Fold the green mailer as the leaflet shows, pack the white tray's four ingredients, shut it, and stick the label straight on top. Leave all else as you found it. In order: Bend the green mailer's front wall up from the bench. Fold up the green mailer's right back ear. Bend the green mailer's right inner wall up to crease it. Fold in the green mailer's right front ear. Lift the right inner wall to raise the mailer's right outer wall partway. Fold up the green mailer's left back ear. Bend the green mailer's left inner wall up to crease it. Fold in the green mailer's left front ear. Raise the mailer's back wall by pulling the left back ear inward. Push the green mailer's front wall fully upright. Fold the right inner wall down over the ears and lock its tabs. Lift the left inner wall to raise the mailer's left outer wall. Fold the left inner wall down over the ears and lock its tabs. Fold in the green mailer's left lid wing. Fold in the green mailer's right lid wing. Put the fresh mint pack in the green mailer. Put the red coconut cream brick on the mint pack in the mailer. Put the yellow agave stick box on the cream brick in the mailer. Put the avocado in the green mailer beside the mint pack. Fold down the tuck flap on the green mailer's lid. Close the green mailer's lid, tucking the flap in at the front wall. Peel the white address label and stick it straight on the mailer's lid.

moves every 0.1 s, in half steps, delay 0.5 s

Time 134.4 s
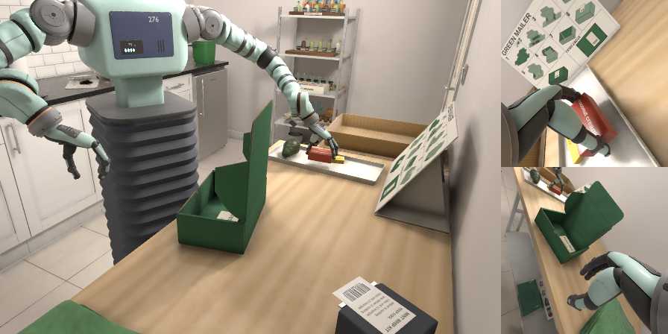C524 R419581417506600500600494507040t513513604i518565605m504566605e329539446 L568618547500600500408500538081t513509604i518410603m503413605e517543617

L411476457500498500500
L406490454500498500500
L403494453500498500500
L405494455500498503500
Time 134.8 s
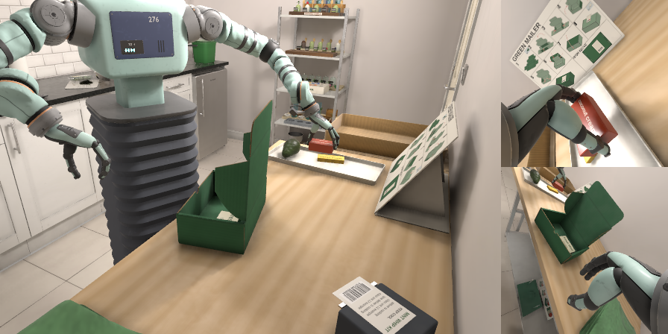C524 R419580418506600500600494507040t513513604i518565605m504566605e329539446 L565605546500600500407500537081t513509604i518410603m503413605e520534620

L406494454500498503500e485564458
L410494448500496500500e480572445
L415494442e473580432
L415494439500498500500e463580425
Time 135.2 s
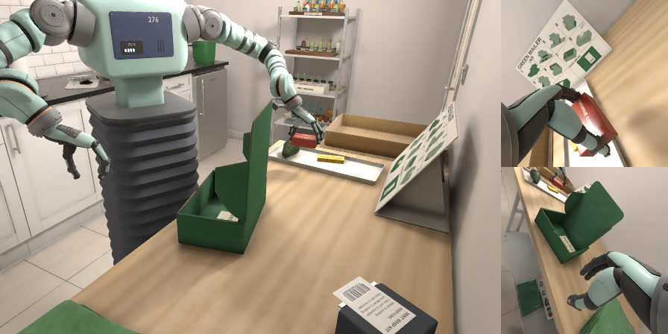C524 R419581417506600500600494507040t513513604i518565605m504566605e329539446 L545601536501600500407501536081t513509604i518410603m503413605e517543617

L412494441500498500500e450578422
L410494448500498500500e438572426
L405496459500498500500e426566433
L403494466e415560439
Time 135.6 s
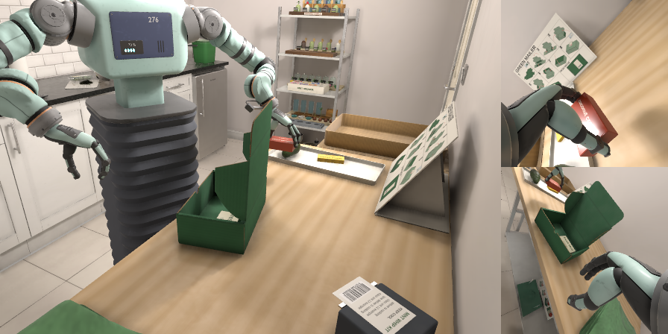C524 R419580417506600500600494507040t513513604i518565605m504566605e329539446 L525601525500600500406500533081t513509604i518410603m503413605e513559605

L404494468500498500500e409550441
L411496460e415536439
L421496447e433522433
L438496432500506503500
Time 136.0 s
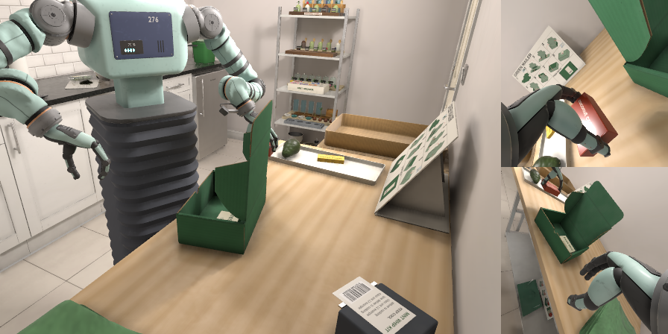C524 R419581417506600500600494507040t513513604i518565605m504566605e329539446 L506600512500600500405500532081t513509604i518410603m503413605e499575589

L457498417500510503500
L474498407498510501500
L490498402e516474407
L507498401498500501500e525466408
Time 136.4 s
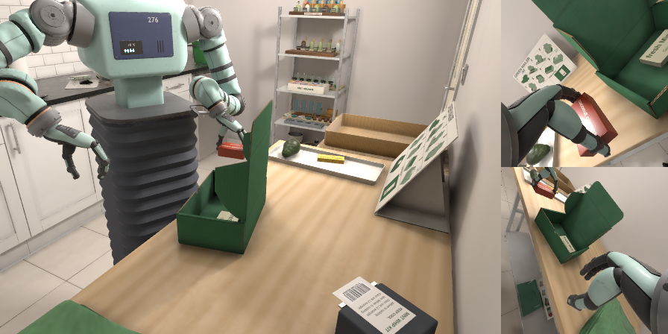C524 R419580417506600500600494507040t513513604i518565605m504566605e329539446 L485600503501600500405501531081t513509604i518410603m503413605e481584575

L523500402498494501500e522460410
L528502402498490501500e519454410
L531502403497488500500e519444410
L534504406497488500500e515438415
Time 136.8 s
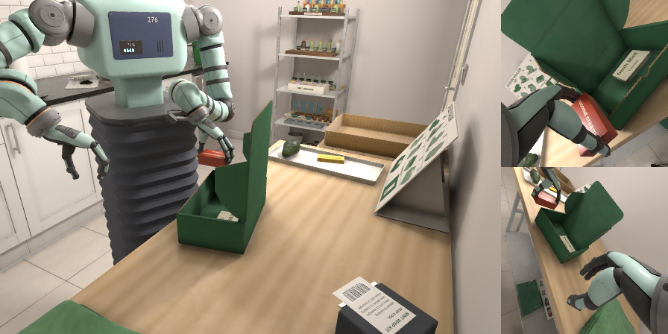C524 R419581417506600500600494507040t513513604i518565605m504566605e329539446 L476600484500600501407500536081t513509604i518410603m503413605e479581556

L532510410498488501500e509432417
L526528429497490502500e503440432
L519552455e502454453
L513560480496498501500e503466468
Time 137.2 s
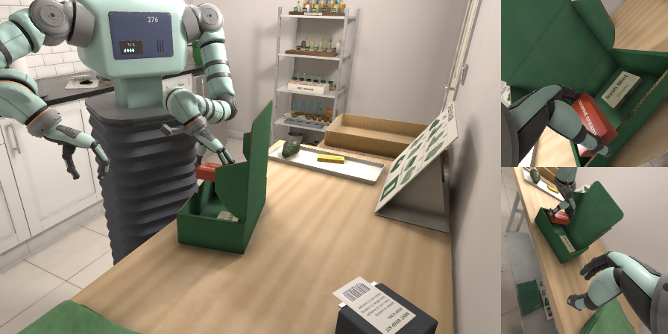C524 R419581417506600500600494507040t513513604i518565605m504566605e329539446 L480601462500600501405500531081t513509604i518410603m503413605e482571536

L510558497e505474476
L507548502e499480483
L505532504498500501500e497486487
L502516503
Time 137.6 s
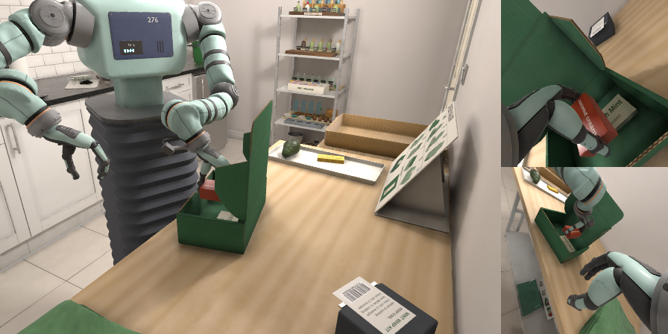C524 R419581417506600500600494507040t513513604i518565605m504566605e329539446 L485607444500600501403499523081t513509604i518410603m504413605e482559521

L502504503
hold
hold
L502498503t500496501i500502501m500504501
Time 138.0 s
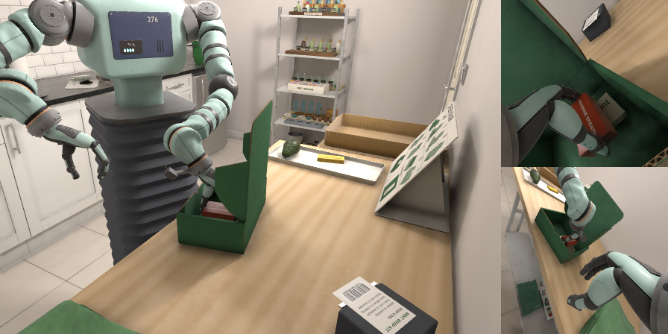C524 R419580417506600500600494507040t513513604i518565605m504566605e329539446 L486619442500600500403500523081t513509604i518411603m504413605e482554517

L502496503t499500500i500501500m500501500
L502494503t500501500i500499500m500499500e505490494
L501488504t500501500i500498499m500498500e510488493
L501466504t500501500i500497499m500497500e517492499
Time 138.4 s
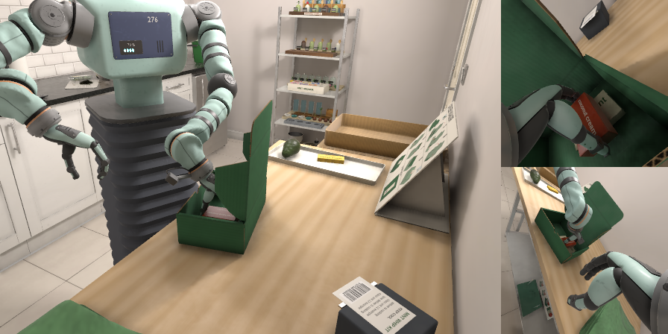C524 R419581417506600500600494507040t513513604i518565605m504566605e329539446 L486621442500600500403500523081t513509604i518410603m504413605e482554517

L501448504t500501500i500497498m500497499e522494503
L501462504t500505497i500495496m500495497e513496500
Lt500504498i500496498e502498496
L500494503i500498499
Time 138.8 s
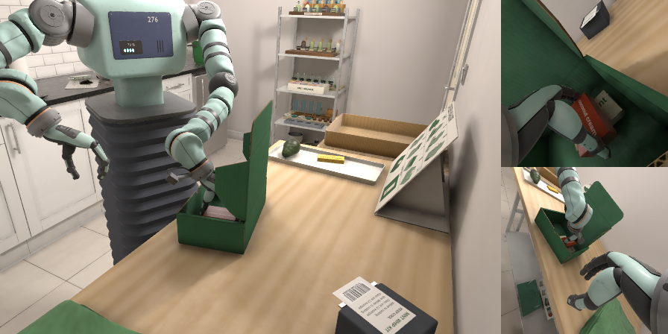C524 R419581417506600500600494507040t513513604i518565605m504566605e329539446 L486620442500600500403500523081t512512603i518409603m503412605e483553516

Li500501501
Li500503502
Lt500499500
Lt500499500
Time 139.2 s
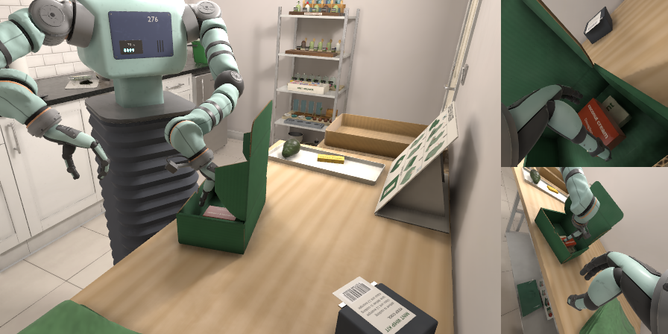C524 R419581417506600500600494507040t513513604i518565605m504566605e329539446 L486613442500600500403500523081t513515601i518404600m503407603e487552517

L501498504
L502498506
hold
hold
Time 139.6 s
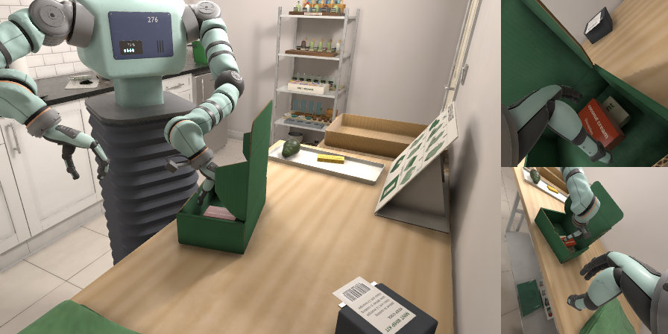C524 R419581417506600500600494507040t513513604i518565605m504566605e329539446 L486613442500600500403500523081t513516601i518406601m503406602e487552517

hold
L486458508t500506497i500494496m500494497
L473422518t501511493i500488492m500488492
L472430549500504500500t501512493i500488492m500488492
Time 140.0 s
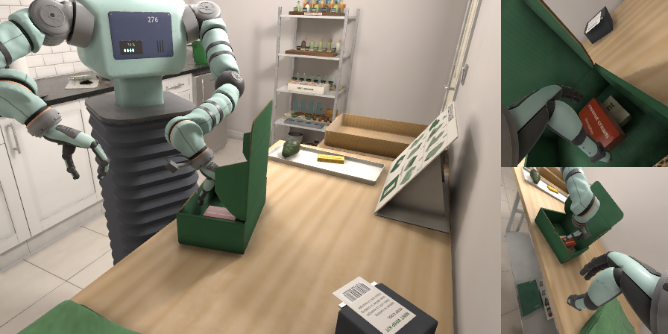C524 R419581417506600500600494507040t513513604i518565605m504566605e329539446 L487613442500600500403500523081t513515601i518406602m503406602e487552518

L473452584502510499500t498507494e530546558
L477472601502512499500t499503497e526556573
L479486607500512500500i500499499e515560582
L480490609500512500500t501501499
L483492609503512500500e476568597
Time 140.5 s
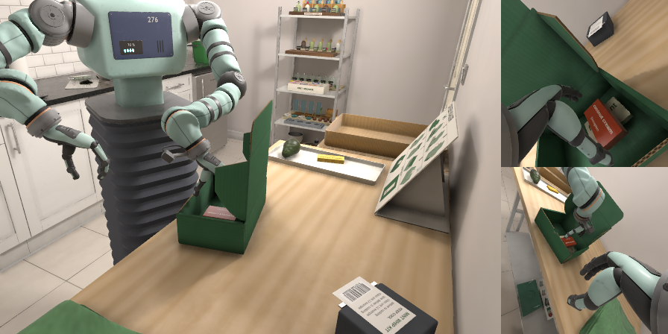C524 R419581417506600500600494507040t513513604i518565605m504566605e329539446 L483603445500600500403500523081t513523597i518399597m503398598e491555522

L490494609e449574607
L501496610502500499500e435566613
L516498609502494499500e440550612
L531500602502488499500e454532604
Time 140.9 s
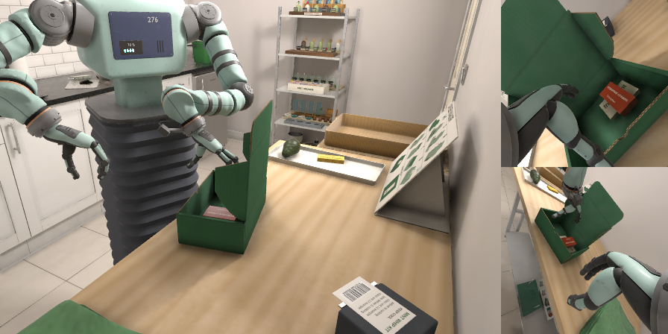C524 R419580417506600500600494507040t513513604i518565605m504566605e329539446 L478598466500600499405500532081t512527593i518394593m503393594e495568540

L551502577502488499500e484514578
L569502548502492499500e513500553
L587504531502494499500e540488542
L598504528e567474542
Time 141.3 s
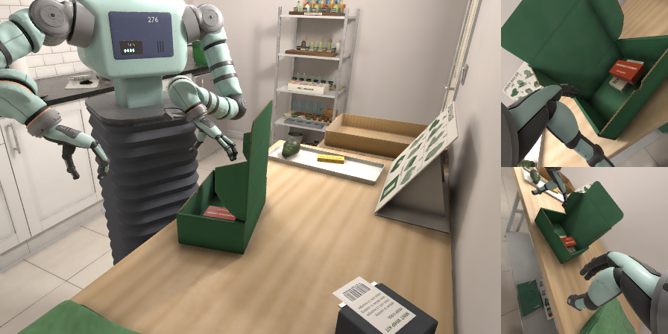C524 R419581417506600500600494507040t513513604i518565605m504566605e329539446 L477597489499600499407500536081t513528592i518393593m503393594e484582564

L600502534502498499500e582460551
L599502543e581450559
L596500552500498500500e575442568
L589502560e563438575
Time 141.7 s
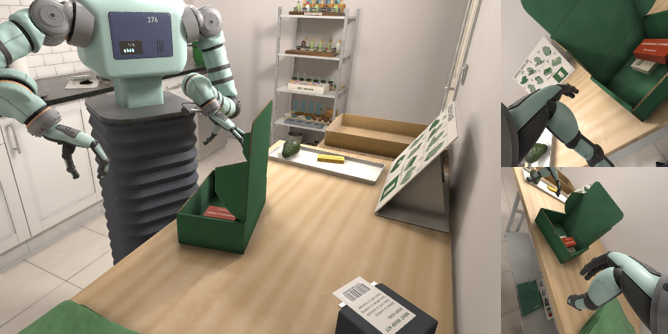C524 R419580417506600500600494507040t513513604i518565605m504566605e329539446 L489597503499600499404500529081t513528592i518393593m503393594e486582578

L582502568499498498500e549434581
L577502574499496498500e536430583
L572502581e526426583
L568502582500498500500
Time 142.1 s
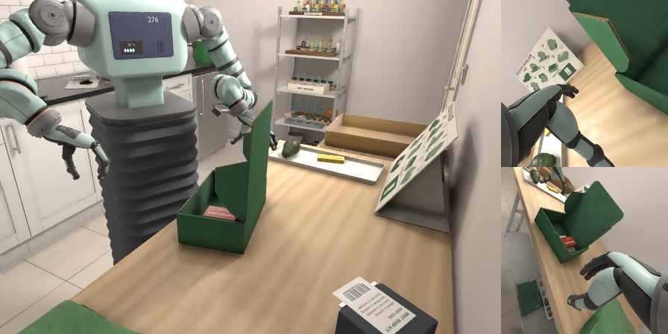C524 R419581417506600500600494507040t513513604i518565605m504566605e329539446 L511599511500600500404500528081t513528592i518393593m503393594e504572591

L569502576500498500500
L572502568500496500500
L579504560
L588504556
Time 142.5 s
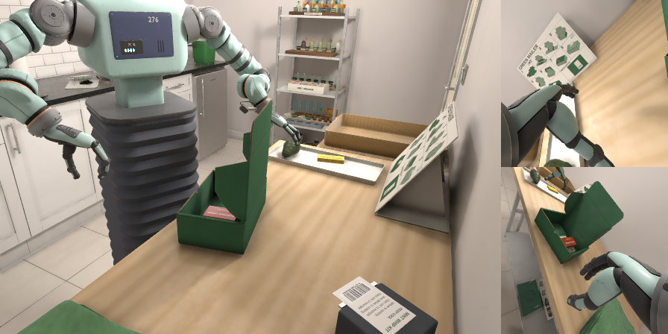C524 R419580417506600500600494507040t513513604i518565605m504566605e329539446 L530600526500600500403500526081t513528592i518393593m503393594e513556610

L591502553499498498500e511450517
L590502554500496497500e512458509
L589506553
L585514551500498500500
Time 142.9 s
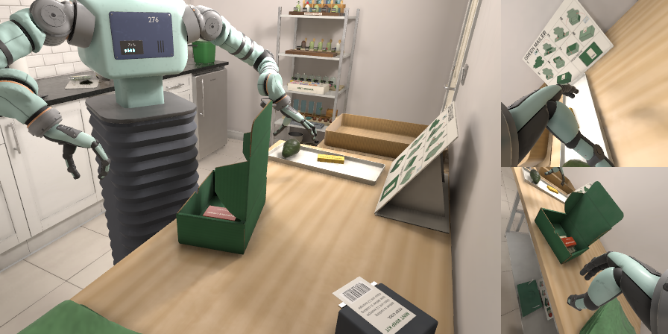C524 R419580417506600500600494507040t513513604i518565605m504566605e329539446 L546601542499600500403499524081t513528592i518393593m503393594e515542622

L566540540500498500500
L546564527
L521568514
L502558503
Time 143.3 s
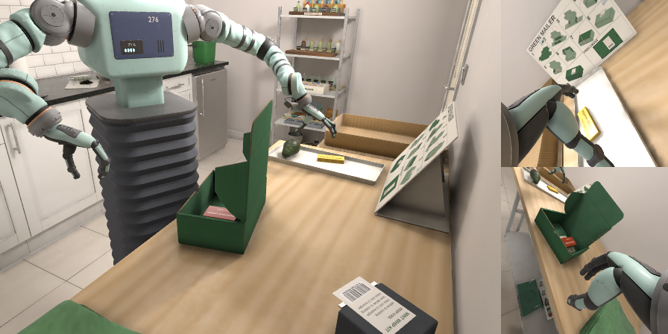C524 R419580417506600500600494507040t513513604i518565605m504566605e329539446 L566602554500600500403500522081t513528592i518393593m503393594e517533624

L496532498
L494508499
hold
hold
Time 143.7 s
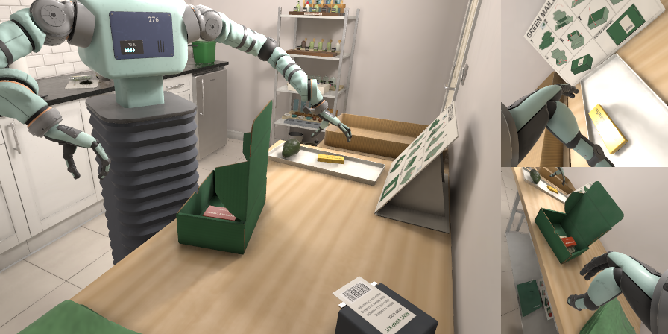C524 R419580418506600500600494507040t513513604i518565605m504566605e329539446 L580613561499600500402499521081t513528592i518393593m503393594e517539621

hold
hold
hold
L497496500
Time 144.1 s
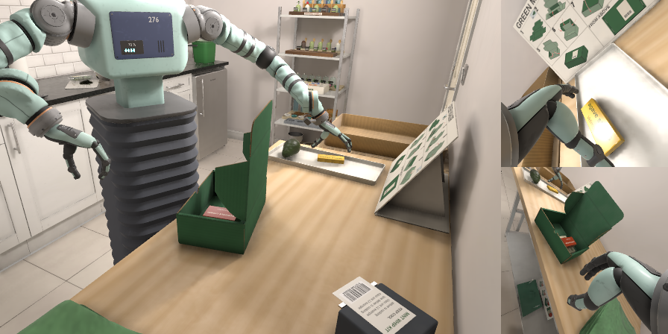C524 R419580417506600500600494507040t513513604i518565605m504566605e329539446 L580619561500600500402500522081t513528592i518393593m503393594e516543619

hold
L497496500
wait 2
L500516500t500495504i500506504m500506504
L501532502
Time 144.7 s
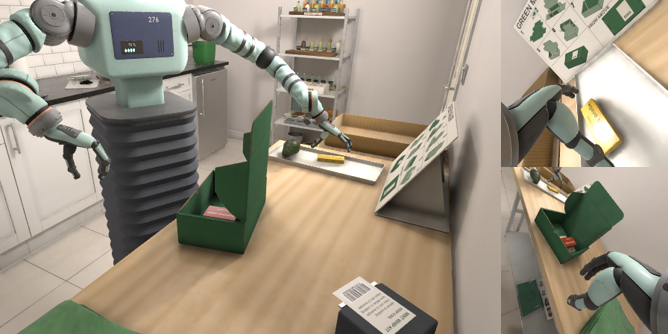C524 R419580417506600500600494507040t513513604i518565605m504566605e329539446 L580619561500600500402500522081t513528592i518393593m503393594e516543619

L500536500t500496503i500505504m500505504
L498532501t500498501i500504503m500505503
L498516501i500505503m500505503
L498502501t500498501i500506503m500505503
Lt500497502i500505503m500504503
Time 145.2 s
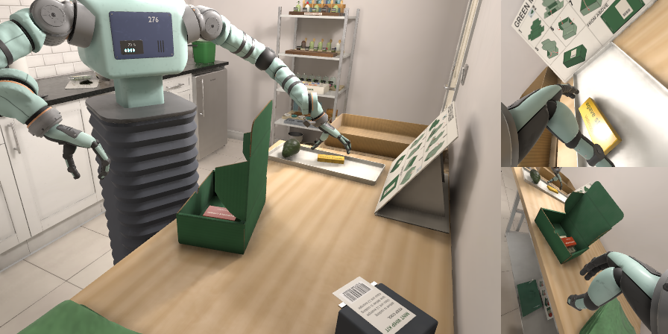C524 R419580417506600500600494507040t513513604i518565605m504566605e329539446 L580623561500600500402500521081t513525595i518398596m503397597e516545618

Lt500496503m500504503
Lt500496503i500503503m500505503
Lt500496502i500504503m500505503
Lt500499500i500501500m500505502
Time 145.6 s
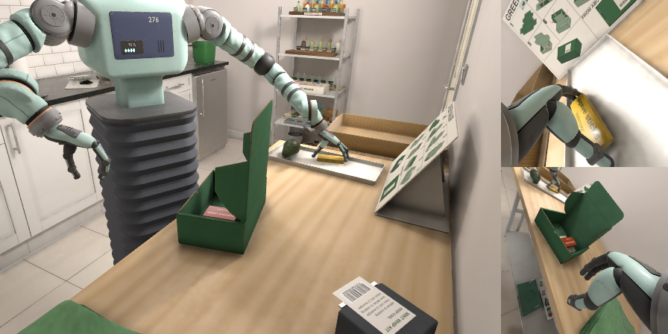C524 R419581417506600500600494507040t513513604i518565605m504566605e329539446 L580628561500600500402500522081t513522596i518403599m503403601e515549616

Lt500499500i500505502m500501500
Lt500494502i500508503m500502500
Lt500489504i500510503m500503500
Lt500489504
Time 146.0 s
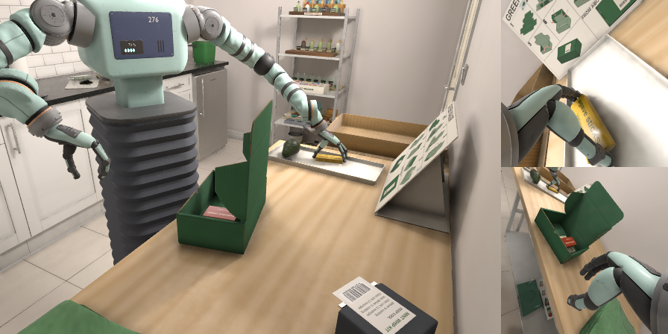C524 R419580417506600500600494507040t513513604i518565605m504566605e329539446 L580628561500600500402500522081t513519599i518405602m503407604e515549616

Li500510503
L498494501
L498484501
L498466501
L498456501
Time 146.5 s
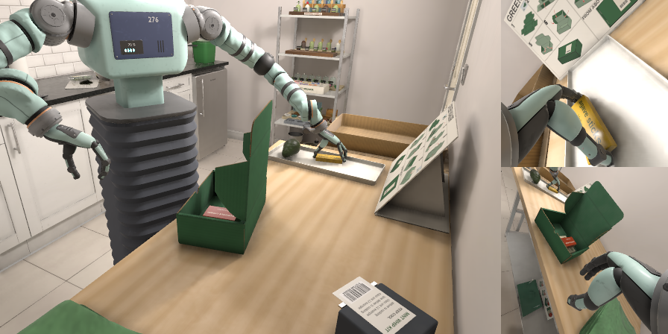C524 R419581417506600500600494507040t513513604i518565605m504566605e329539446 L580627561500600500402500521081t513517600i518407602m503409604e515549616

L498470501t500492502i499508502m500507502
L498486501t500492502i500504501m500507501
Lt500504500i500495499m500503501
Lt499503501i500495498m500504500
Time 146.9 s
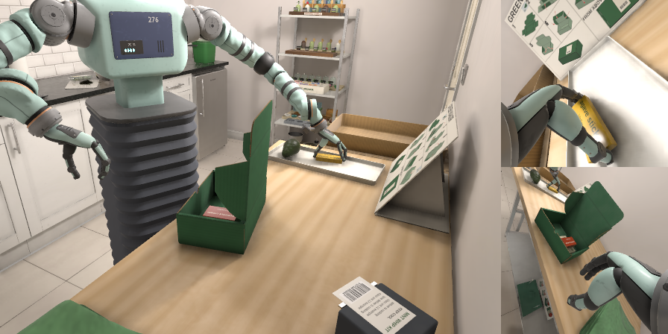C524 R419581417506600500600494507040t513513604i518565605m504566605e329539446 L580625561500600500402500521081t513516601i518409603m503408604e515546618

Li500496498m500504500
Lt500498501i500499499
Lt500497501i500498499m500504500
Lt500497501m500504500
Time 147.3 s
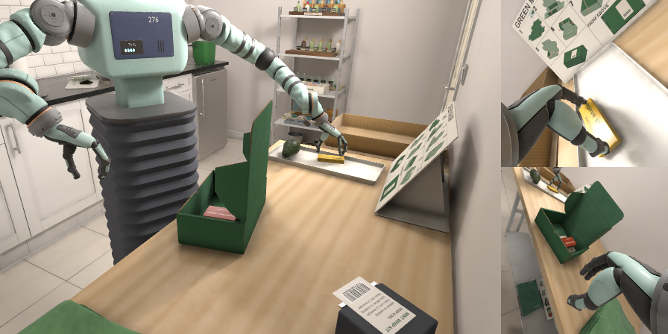C524 R419580417506600500600494507040t513513604i518565605m504566605e329539446 L580620561500600500402500521073t513505604i517423607m503416606e516544619

Lt500495501i500492498m500504500
Lt500495500m500505500
Lm500505500
Lt500497499m500505499
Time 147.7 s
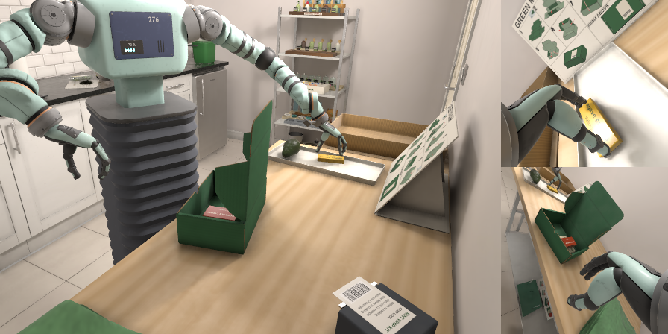C524 R419580417506600500600494507040t513513604i518565605m504566605e329539446 L580620561500600500402500522076t513508604i517421607m504420606e516544619

Lt500496500m500505500
Lt500495500m500505500
Lt500494500m500505500
Lm500505500
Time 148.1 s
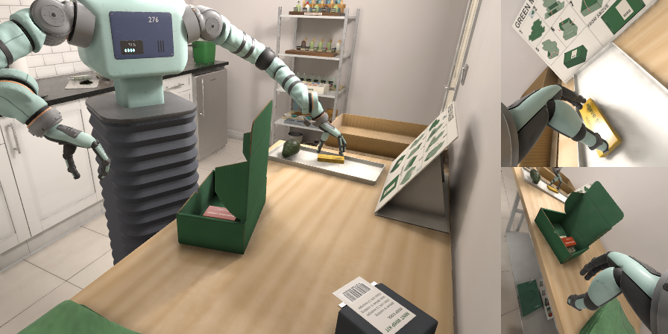C524 R419580417506600500600494507040t513513604i518565605m504566605e329539446 L580620561500600500402500522070t513503605i517415605m504425606e516544619

Lt500495500m500505500
Lt500495500m500505500
Lt500495500m500505500
Lt500496500m500505500
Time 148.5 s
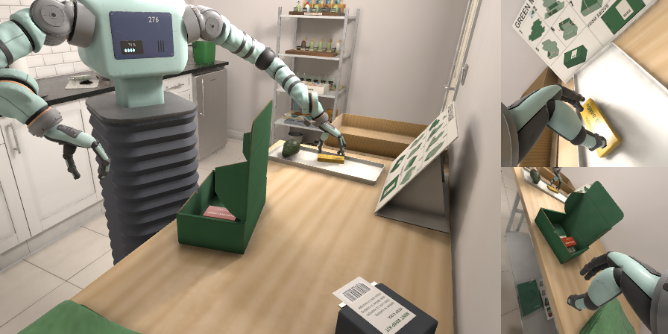C524 R419580417506600500600494507040t513513604i518565605m504566605e329539446 L580620561500600500402500522063t513498605i517413605m504431605e516544619

Lt500496500m500505500
Lt500496500m500505500
Lt500496500m500505500
Lt500497500m500505500
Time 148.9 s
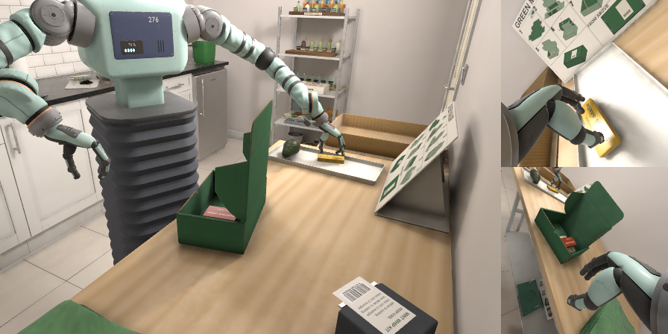C524 R419580417506600500600494507040t513513604i518565605m504566605e329539446 L580620561500600500402500522054t513492604i517413605m504437605e516544619

Lt500497500m500505500
Lt500497500m500505500
Lt500497500m500505500
Lt500497500m500505500
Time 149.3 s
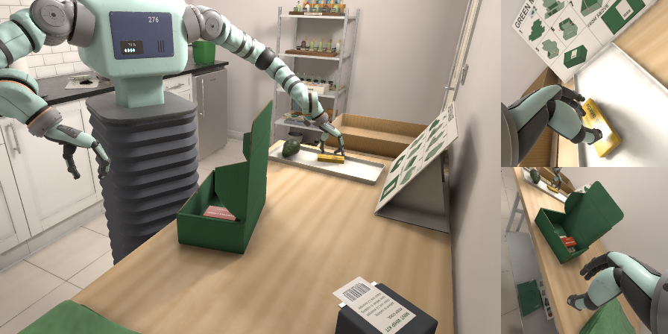C524 R419580417506600500600494507040t513513604i518565605m504566605e329539446 L580620561500600500402500522047t513488604i517413605m504443605e516544619

Lt500497500m500505500
Lt500497500m500505500
Lt500497500m500505500
Lt500497500
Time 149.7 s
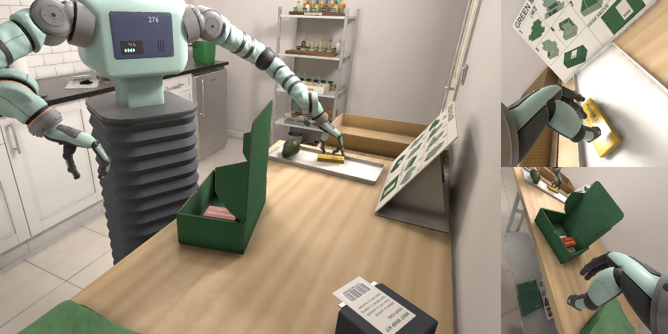C524 R419580417506600500600494507040t513513604i518565605m504566605e329539446 L580620561500600500402500522040t513484604i517413605m504449605e516544619

Lt500497500
Lt500497500
Lt500496500
hold
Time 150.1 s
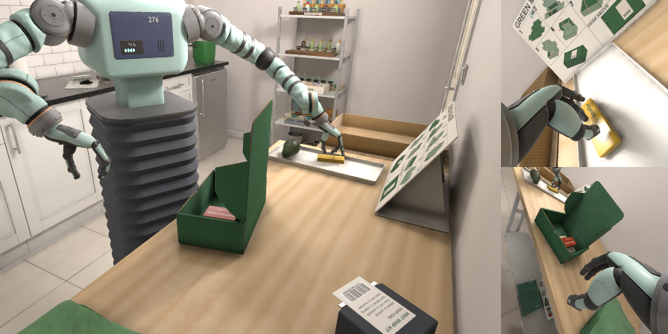C524 R419580417506600500600494507040t513513604i518565605m504566605e329539446 L580620561500600500402500522034t513481604i517413605m504455606e516544619

Lt500497500
Lt499497500
Lt499496500
hold
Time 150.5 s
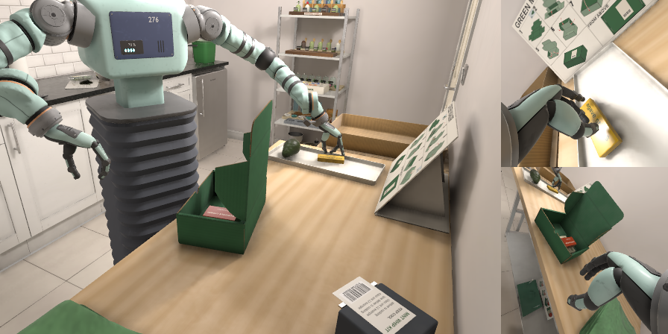C524 R419580417506600500600494507040t513513604i518565605m504566605e329539446 L580620561500600500402500522029t513477605i517413605m504458606e516544619

Lt500496500
Lt500496500
Lt500496500
Lt500496500
Lt500496500
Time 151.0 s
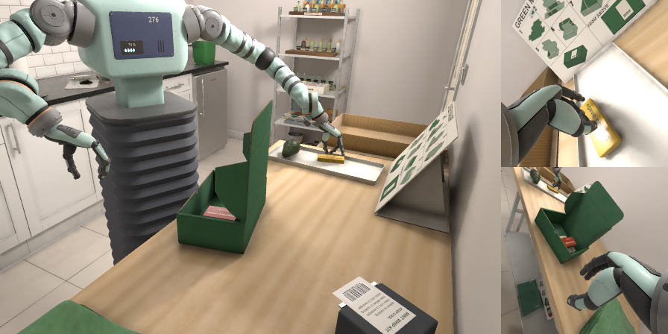C524 R419580417506600500600494507040t513513604i518565605m504566605e329539446 L580620561500600500402500522024t512473605i517413605m504458606e516544619

Lt500496500
Lt500499499i500501500m500501499
Lt501495498i500505502m500503499
Lt500498500i500504500m500501500
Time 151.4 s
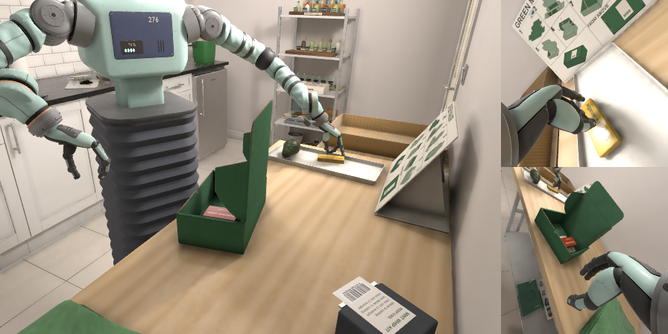C524 R419580417506600500600494507040t513513604i518565605m504566605e329539446 L580620561500600500402500522020t513468605i517413605m504458606e516544619

Li500504500
Li500503500
Li500504500
hold
Li501503500
